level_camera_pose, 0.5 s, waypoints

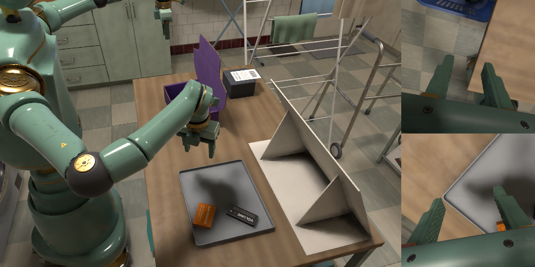R -6 611 589, 4 99 12, 94 0 -34, 65. L -157 545 1256, 0 100 1, 26 1 -96, 38. Base. Camera 726, 0 68 74, 100 0 0
R499653397504599512594500466065 L461636564500600501526501404038 B500500500

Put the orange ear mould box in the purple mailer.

R502662354503599512597500476065
